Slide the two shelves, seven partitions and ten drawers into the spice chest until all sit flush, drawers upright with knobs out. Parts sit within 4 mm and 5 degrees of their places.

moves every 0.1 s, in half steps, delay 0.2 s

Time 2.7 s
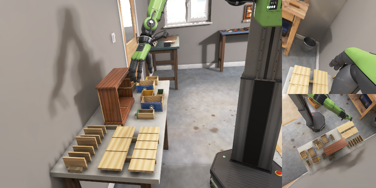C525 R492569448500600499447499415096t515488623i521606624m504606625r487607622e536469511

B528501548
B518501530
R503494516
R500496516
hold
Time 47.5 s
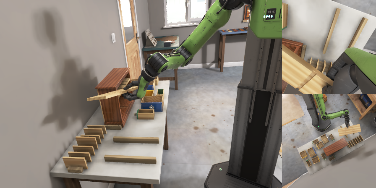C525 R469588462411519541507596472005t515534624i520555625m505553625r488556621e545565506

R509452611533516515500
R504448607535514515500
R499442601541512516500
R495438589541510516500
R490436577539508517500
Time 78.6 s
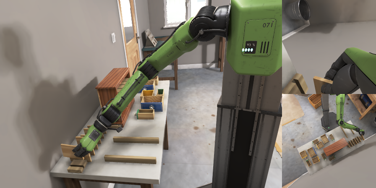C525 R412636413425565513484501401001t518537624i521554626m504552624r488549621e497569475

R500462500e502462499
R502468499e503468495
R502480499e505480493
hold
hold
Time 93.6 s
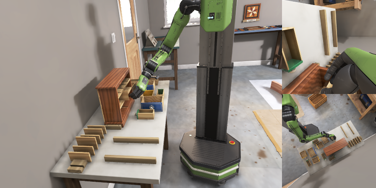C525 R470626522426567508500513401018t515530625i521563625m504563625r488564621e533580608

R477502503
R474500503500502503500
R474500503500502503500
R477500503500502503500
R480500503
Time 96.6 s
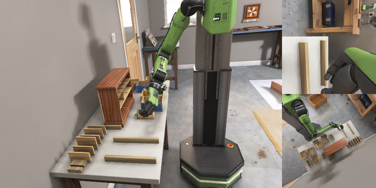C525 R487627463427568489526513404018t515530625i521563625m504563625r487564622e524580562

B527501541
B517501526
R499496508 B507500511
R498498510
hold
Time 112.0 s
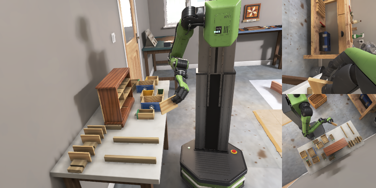C525 R528621486438574473542502409002t516536625i528552625m504553625r488554622e548593589

B491501420
B492501421
B492501424
B492501428
B493500434
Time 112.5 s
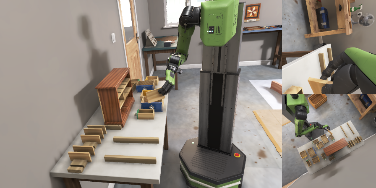C525 R514621517433574493513502401002t516536625i528552625m504553625r488554622e563593611

B494500441
B494500449
B495500457
B496500467
R500500497 B497500477
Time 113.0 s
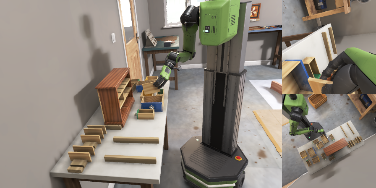C525 R510621543433574508490502400002t516536625i528552625m504553625r488554622e580593624

B499500488
hold
hold
hold
hold
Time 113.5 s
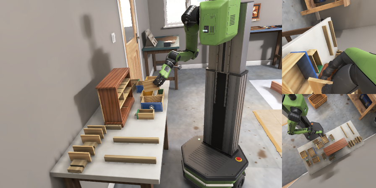C525 R510621550433573512484502401002t516536625i528552625m504553625r488554622e586593626

hold
R487490490500500503500
R472482478499502506500
R462478469498502507500
R456476464496502508500
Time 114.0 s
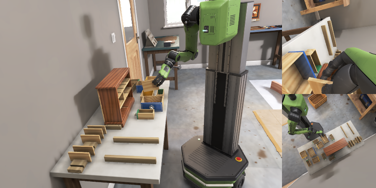C525 R508620548432573512484501401002t516536625i528552625m504553625r488554622e585594625

R453478461496502508500
R452486459498502507500
R453502458498502504500
R456518458
R467534462500500500500
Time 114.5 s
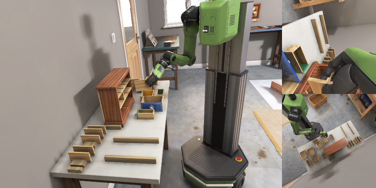C525 R495615538428568512482498402002t516536625i528552625m504553625r488554622e577601612

R477546468502500496500
R487556474
R493560482502498496500
R498558488
R502552493
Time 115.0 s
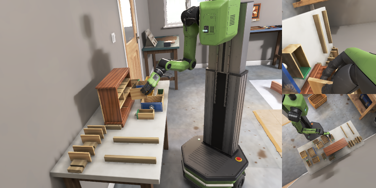C525 R488627530430570512482499402002t516536625i528552625m504553625r488554622e574605599

R503542497
R502530499
R502516499500500500500
hold
hold
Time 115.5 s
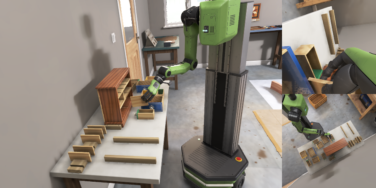C525 R488638528430571512483500401002t516536625i528552625m504553625r488554622e576606596

hold
R496500501
R488500502
R486500501502502499500
R486500501
R486500501
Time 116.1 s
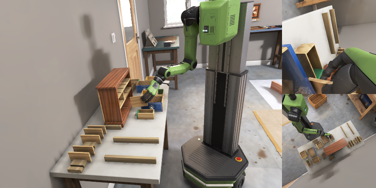C525 R486638529430571512482500402002t516536625i528552625m504553625r488554622e576606596

R486498501501502502500
hold
R497500500
hold
hold
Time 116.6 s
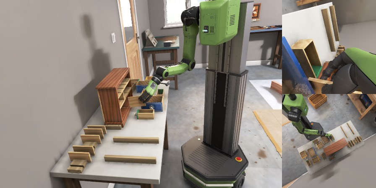C525 R483638529431571514481501402002t516536625i528552625m504553625r488554622e572606596

hold
R496500501
R491500502
R488498502
R489496499
R489498499498502501500
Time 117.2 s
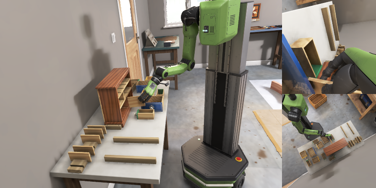C525 R482639529430570514481501402002t516536625i528552625m504553625r488554622e571606596

R488500502
R490502503501500504500
R491504502502496506500
R493508501501496507500
R491508502501496507500
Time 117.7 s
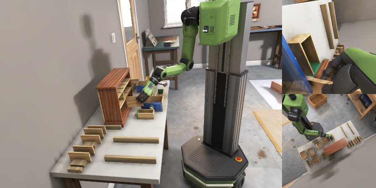C525 R479639529429569514481500402002t516536625i528552625m504553625r488554622e569606596

R491506502
R491504502501498504500
R490504500501498504500
R493502501
hold
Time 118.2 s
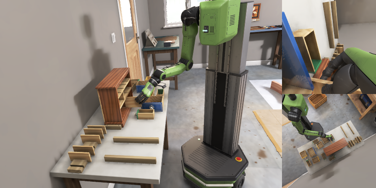C525 R476640530425565513483500401002t516536625i528552625m504553625r488553622e568605597

hold
R487500500498500501500
R474500503500502503500
R467500503501504502500
R467498503
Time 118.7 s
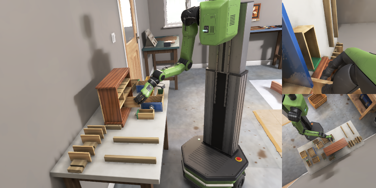C525 R474640530424564513483500402002t516536625i528552625m504553625r488553622e567605597

R468500505500504500500
R468498505498504501500
R473498504
R477500506501502502500
R485500504
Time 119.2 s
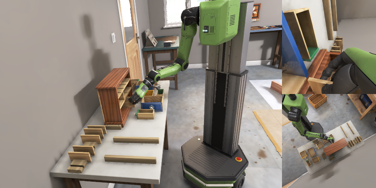C525 R465640531424564516479499402002t516536625i528552625m504553625r488554622e560604596

hold
hold
Rt504528488i493488494m500493496r500495498
Rt501510497i498496498m500498499r500498499
Rt500499500i501501500m500501500r500501500
Rt500498500i501502500m500502500r500502500
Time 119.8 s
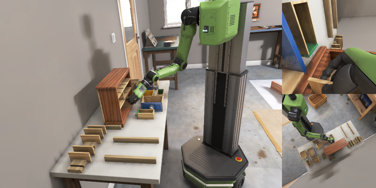C525 R463640532424563517479500402002t516536625i528552625m504554625r488554622e557604596

Rt500497500i501503500m500503500r500503500
R503500500t500496500i501503500m500504500r500504500
R516500497499500498500t500494499i498509500m500508499r500508500
R531500493499498498500t500497500i495507501m500506500
R543498493499496498500t500499500i494505501m500504500
